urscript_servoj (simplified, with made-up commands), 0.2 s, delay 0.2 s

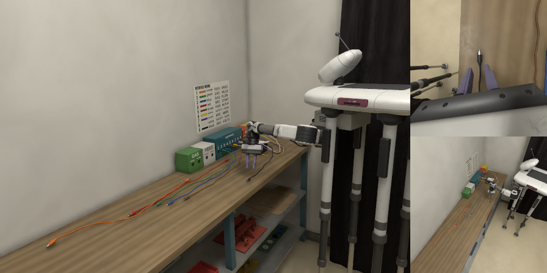R joints -115 107 85 124 92 101 -130, 440 380 73, -22 36 -91, 86 52 0, 26. Torso joints 558. Base. Camera -655 1452 668, 79 -56 -26, -59 -80 -7
servoj([-2.0028, 1.8687, 1.4756, 2.1690, 1.6030, 1.7637, -2.2646])
rq_move(196)
set_torso([0.558])
set_base([0.000, 0.000, 0.0000])

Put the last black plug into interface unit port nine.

servoj([-2.0078, 1.8580, 1.5012, 2.1519, 1.6239, 1.7541, -2.2668])
rq_move(180)
set_base([0.000, 0.000, -0.0001])
